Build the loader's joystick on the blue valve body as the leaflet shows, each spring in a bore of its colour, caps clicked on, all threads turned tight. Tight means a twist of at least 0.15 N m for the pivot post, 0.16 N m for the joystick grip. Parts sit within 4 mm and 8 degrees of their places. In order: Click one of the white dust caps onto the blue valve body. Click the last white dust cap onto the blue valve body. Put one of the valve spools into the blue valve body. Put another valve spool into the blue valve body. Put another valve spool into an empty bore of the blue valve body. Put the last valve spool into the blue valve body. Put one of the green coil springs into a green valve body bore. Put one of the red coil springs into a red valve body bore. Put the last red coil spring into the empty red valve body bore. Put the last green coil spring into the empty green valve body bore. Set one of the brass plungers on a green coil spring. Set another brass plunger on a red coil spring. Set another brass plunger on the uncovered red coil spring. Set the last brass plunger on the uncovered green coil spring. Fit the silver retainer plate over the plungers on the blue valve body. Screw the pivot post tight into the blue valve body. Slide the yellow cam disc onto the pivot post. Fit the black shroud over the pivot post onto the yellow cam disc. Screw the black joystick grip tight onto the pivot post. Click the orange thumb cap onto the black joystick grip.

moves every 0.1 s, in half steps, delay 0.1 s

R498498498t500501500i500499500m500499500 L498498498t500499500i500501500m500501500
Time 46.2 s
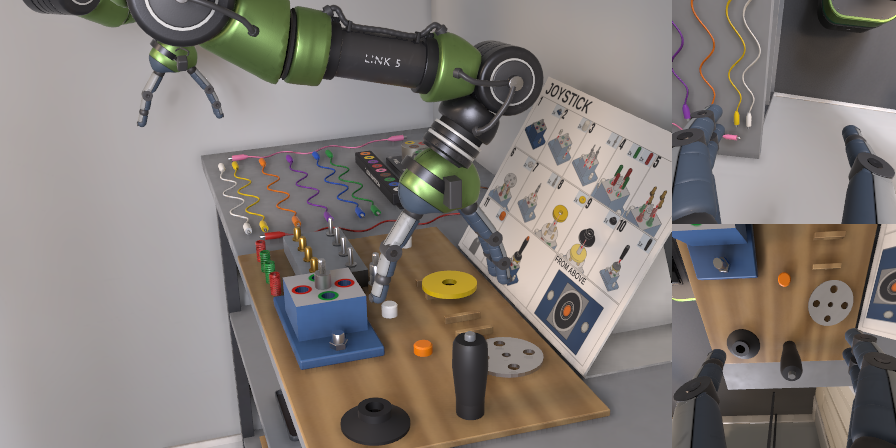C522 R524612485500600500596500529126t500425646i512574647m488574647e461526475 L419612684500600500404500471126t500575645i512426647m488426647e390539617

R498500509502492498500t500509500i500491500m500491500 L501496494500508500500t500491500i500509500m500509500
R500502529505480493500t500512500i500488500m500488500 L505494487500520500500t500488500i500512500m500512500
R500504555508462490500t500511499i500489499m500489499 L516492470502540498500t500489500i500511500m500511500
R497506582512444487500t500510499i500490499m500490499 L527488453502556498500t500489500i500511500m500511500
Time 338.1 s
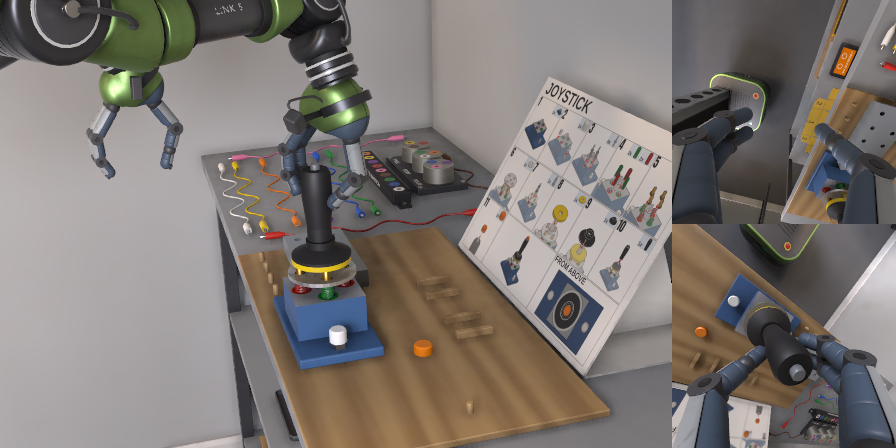C522 R490597523476596517422470555033t500474645i512524647m488524647e431526459 L423599568494600497591507540068t500543645i512458646m488458647e347558505

R495498495502574499500
R493498496502606499500
R493498496501628502500
R493498496501636502500
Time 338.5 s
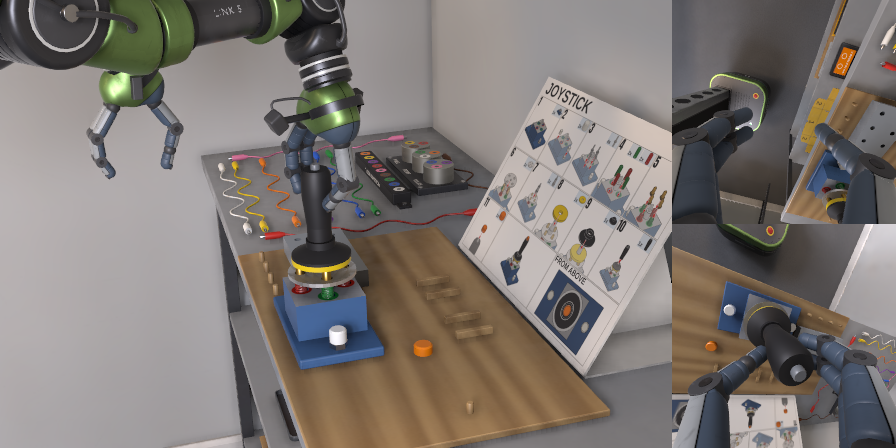C522 R489597522484595525447470579032t500475645i512524646m488524647e431527459 L423599568494600497591507540068t500543645i512458646m488458647e347558505

R491498496501640502500
R491498498501640502500
R492498500501640502500
R492498500501636502500
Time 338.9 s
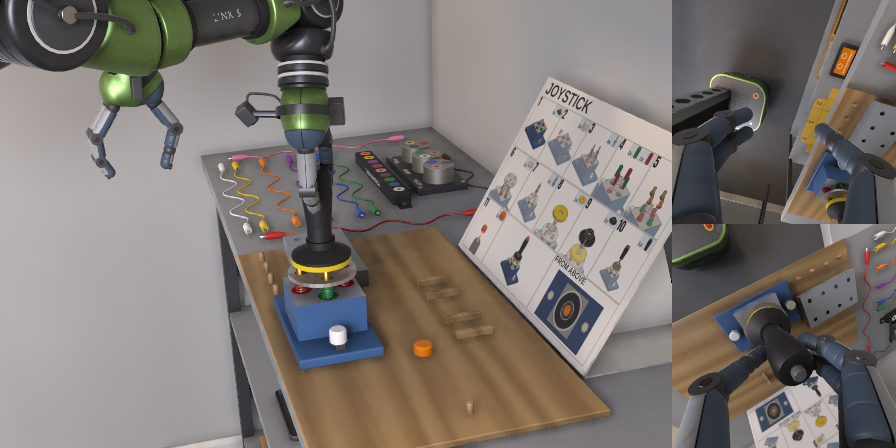C522 R489597522507595530519469593032t500475645i512524646m488524647e430528458 L423599568494600497591507540068t500543645i512458646m488458647e347558505

R494498500501616502500
R494498500501590502500
R496498499500570500500
R496498499500562500500
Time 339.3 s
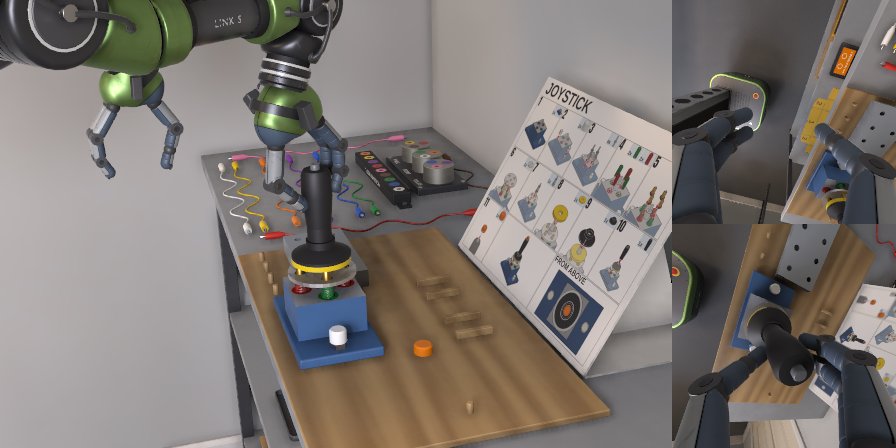C522 R488597523523595519574470560032t500475645i512524646m488524647e431527459 L423599568494600497591507540068t500543645i512458646m488458647e347558505

R496498499500560500500
R497498497500498500500
hold
hold
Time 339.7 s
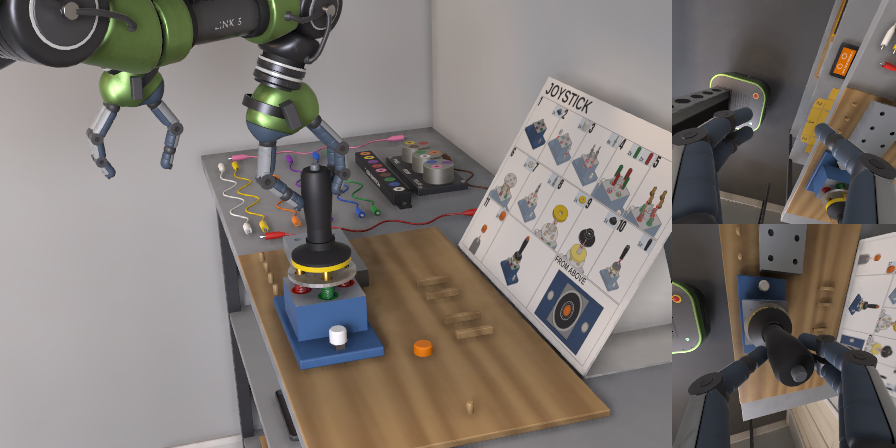C522 R488597523528595511588470537032t500475645i512524646m488525647e431527459 L423599568494600497591507540068t500543645i512458646m488458646e347558505

hold
hold
R499498496500508500500
R497498497500518500500
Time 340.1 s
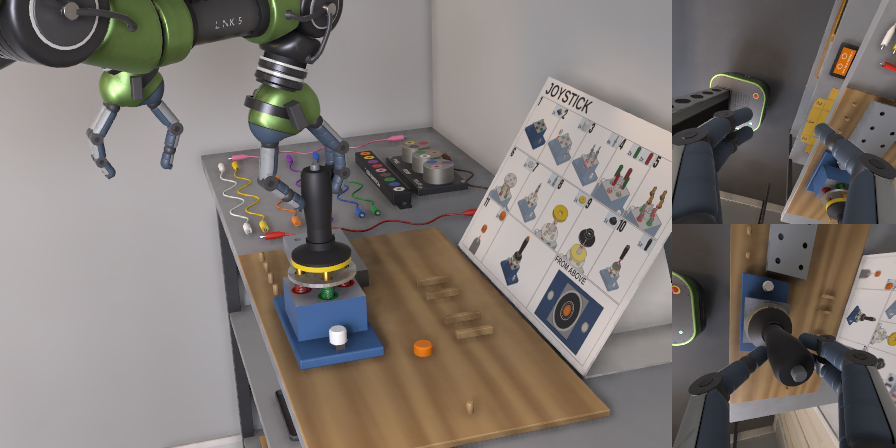C522 R488597523526595514584470546032t500475645i512524646m488525647e431527459 L423599568494600497591507540068t500543645i512458646m488458647e347558505

R498498499499524498500
R498498499499526498500
R498498499502524499500
R497498497502522499500
